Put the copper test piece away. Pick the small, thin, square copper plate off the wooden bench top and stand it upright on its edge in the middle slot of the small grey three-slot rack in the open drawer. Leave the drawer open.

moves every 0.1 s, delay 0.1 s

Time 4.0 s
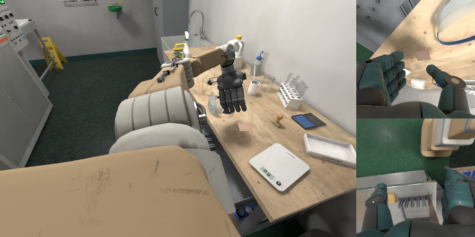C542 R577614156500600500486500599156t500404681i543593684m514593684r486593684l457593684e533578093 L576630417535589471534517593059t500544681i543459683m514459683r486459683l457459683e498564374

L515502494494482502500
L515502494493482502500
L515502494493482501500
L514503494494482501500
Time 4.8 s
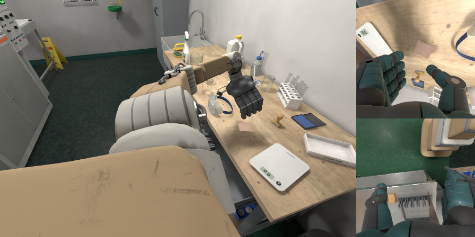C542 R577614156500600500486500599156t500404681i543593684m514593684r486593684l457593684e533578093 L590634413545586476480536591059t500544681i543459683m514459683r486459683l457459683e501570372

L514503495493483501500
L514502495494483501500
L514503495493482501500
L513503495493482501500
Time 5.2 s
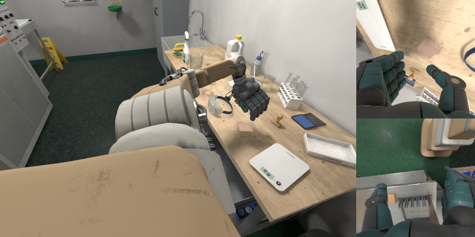C542 R577614156500600500486500599156t500404681i543593684m514593684r486593684l457593684e533578093 L597636412549585479456545578059t500544681i543459683m514459683r486459683l457459683e503573371

L513503496493482501500
L513503495493482501500
L513504495493482500500
L513503495493482500500
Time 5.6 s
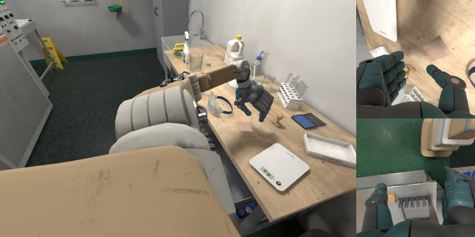C542 R577614156500600500486500599156t500404681i543593684m514593684r486593684l457593684e533578093 L603639410552584484437551558059t500544681i543459683m514459683r486459683l457459683e504576370

L512504496493482501500
L513503496493483500500
L512503496493483500500
L512503495493482500500
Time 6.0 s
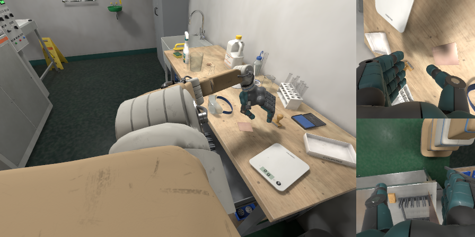C542 R577614156500600500486500599156t500404681i543593684m514593684r486593684l457593684e533578093 L609641409555583489423555533059t500544681i543459683m514459683r486459683l457459683e506579368

L511502495494484500500
L508502496495487500500
L506501497496490500500
L503500498497493500500
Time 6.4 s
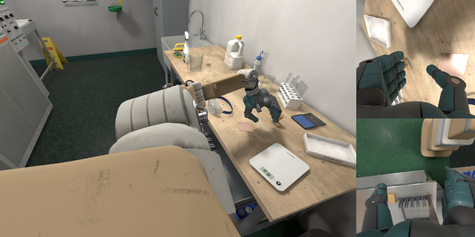C542 R577614156500600500486500599156t500404681i543593684m514593684r486593684l457593684e533578093 L614643408556583493418556512059t500544681i543459683m514459683r486459683l457459683e508582366

L501498498
L500498499500499500500
L499498499500499500500
hold
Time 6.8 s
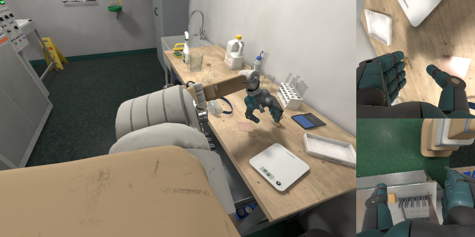C542 R577614156500600500486500599156t500404681i543593684m514593684r486593684l457593684e533578093 L614644408556583494418556508059t500544681i543459683m514459683r486459683l457459683e509582366

hold
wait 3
L498496498
L498495497
hold
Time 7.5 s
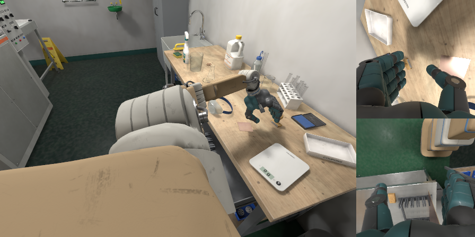C542 R577614156500600500486500599156t500404681i543593684m514593684r486593684l457593684e533578093 L614643408556583494418556508059t500544681i543459683m514459683r486459683l457459683e508582366

hold
L499498499
hold
L499499499
L498501499
L498503499500500499500
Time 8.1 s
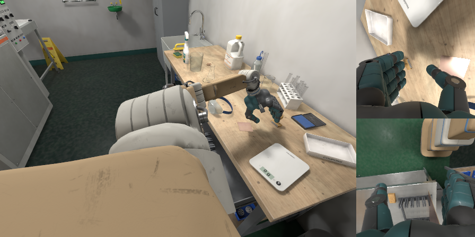C542 R577614156500600500486500599156t500404681i543593684m514593684r486593684l457593684e533578093 L614643408556583494418556508059t500544681i543459683m514459683r486459683l457459683e508582366

L498504500
L499503500
L499502499
L499503499
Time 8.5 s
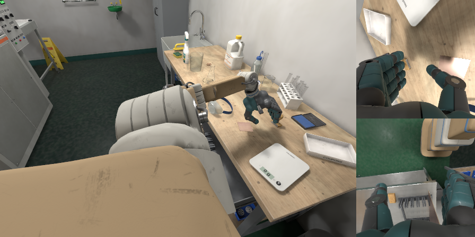C542 R577614156500600500486500599156t500404681i543593684m514593684r486593684l457593684e533578093 L614646408557582494418557508059t500544681i543459683m514459683r486459683l457459683e508583365

L498504499
L498503499
L498502500
L498502500
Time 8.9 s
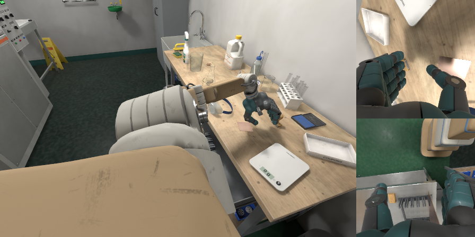C542 R577614156500600500486500599156t500404681i543593684m514593684r486593684l457593684e533578093 L614648409557582494418557508059t500544681i543459683m514459683r486459683l457459683e509584365

L499503500
L499503500501500499500
L499503499
L498503499
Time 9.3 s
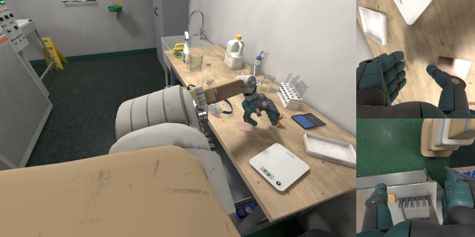C542 R577614156500600500486500599156t500404681i543593684m514593684r486593684l457593684e533578093 L614650409557582495419558508059t500544681i543459683m514459683r486459683l457459683e509585364

L498503499
L499503499
L499503499
L499502500
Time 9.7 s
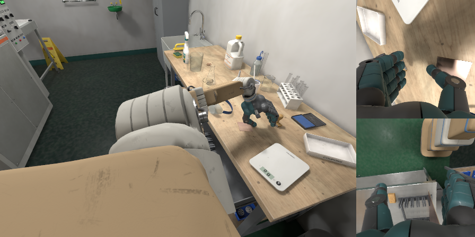C542 R577614156500600500486500599156t500404681i543593684m514593684r486593684l457593684e533578093 L613653409557582494419558508059t500544681i543459683m514459683r486459683l457459683e510586363

L498501499
L498501499
L499501499
L499501499
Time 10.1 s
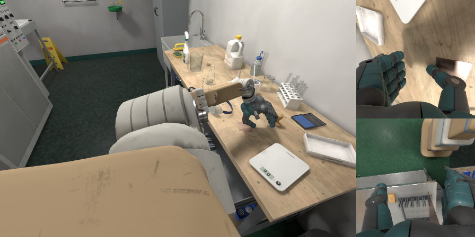C542 R577614156500600500486500599156t500404681i543593684m514593684r486593684l457593684e533578093 L613655410557582495419558508059t500544681i543459683m514459683r486459683l457459683e511586363

L499501498
L499498498
Lt500502499
hold
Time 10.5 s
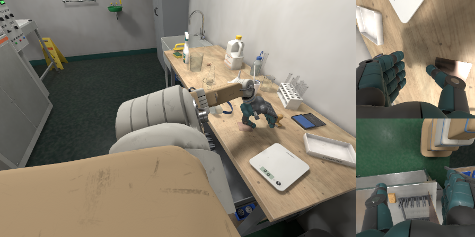C542 R577614157500600500486500599156t500404681i543593684m514593684r486593684l457593684e533578093 L613655410557582495419558508059t500543681i543459683m514459683r486459683l457459683e511586363

L499497499
Lt500502500
Lt500501500
hold
L496499499
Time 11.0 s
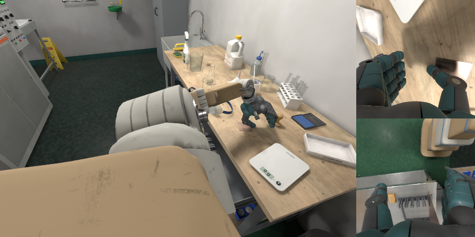C542 R577614156500600500486500599156t500404681i543593684m514593684r486593684l457593684e533578093 L613655410557582495419558508060t500545680i543459683m514459683r486459683l457459683e511586363

L493500500
L488501500500501500500
L484501499500502500500
L479500499500503500500t500502501
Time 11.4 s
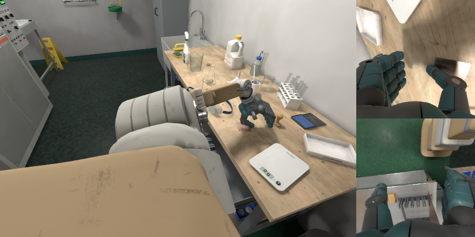C542 R576614157500600500486500599156t500404681i543593684m514593684r486593684l457593684e533578093 L609655410557582494419558509058t500543680i543459683m514459683r486459683l457459683e507586364

L474500499500505500500
L469500500500506500500
L465500501499506500500t500504501
L464500501499506501500
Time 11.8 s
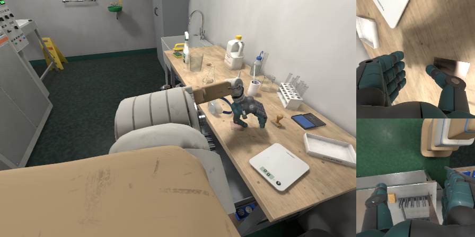C542 R577614157500600500486500599156t500404681i543593684m514593684r486593684l457593684e533578093 L598655411557582490420558515057t500542680i543459683m514459683r486459683l457459683e497584367

L464501502500507501500t500505501
L465501503500507500500
L465500504500506500500t500506501
L467501504500506500500t500507501
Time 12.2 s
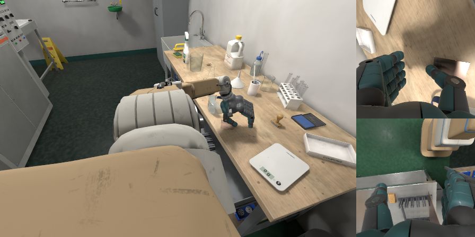C542 R577614157500600500486500599156t500404681i543593684m514593684r486593684l457593684e533579093 L584655413555582485422558523057t500542680i543459683m514459683r486459683l457459683e487579369

L470501504499506500500
L475501503499505500500t500508501
L480501503500503501500
L484500502500502501500t500509501
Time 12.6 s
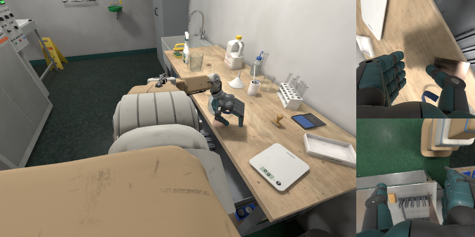C542 R577614157500600500486500599156t500404681i543593684m514593684r486593684l457593684e534579093 L574655415554582480423558528057t500542680i543459683m514459683r486459683l457459683e483576370

L488500501500502500500
L491501500t500509501
L493501500t500509501
L495500500
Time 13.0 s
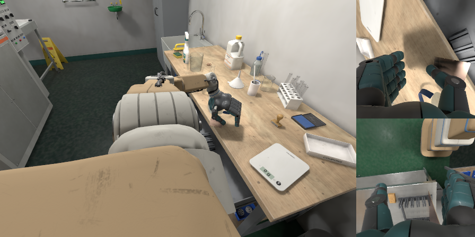C542 R577614157500600500486500599156t500404681i543593684m514593684r486593684l457593684e534579093 L571655415554582479424558530059t500543680i543459683m514459683r486459683l457459683e482575371

hold
Lt500509501
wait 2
L496501500
L494501500
L491501501
